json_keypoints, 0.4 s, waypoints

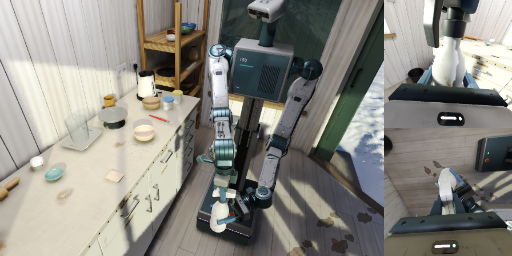R 757 4 242, -1 14 -99, -100 -1 1, 25. L 766 -8 121, 60 -78 -19, -80 -61 -1, 63. Camera 1334 56 919, -78 -26 -57, -35 93 5
{"right": {"points": [758.0, -12.3, 361.3, 779.6, 4.3, 242.3, 734.9, 4.0, 242.6]}, "left": {"points": [695.0, 85.3, 143.3, 733.3, -33.7, 120.6, 799.6, 16.8, 121.1]}}

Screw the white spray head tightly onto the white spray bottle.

{"right": {"points": [757.6, -12.0, 361.9, 766.9, 4.5, 242.9, 746.9, 4.3, 243.0]}, "left": {"points": [694.7, 85.6, 143.7, 720.3, -43.0, 120.8, 812.1, 26.9, 121.5]}}
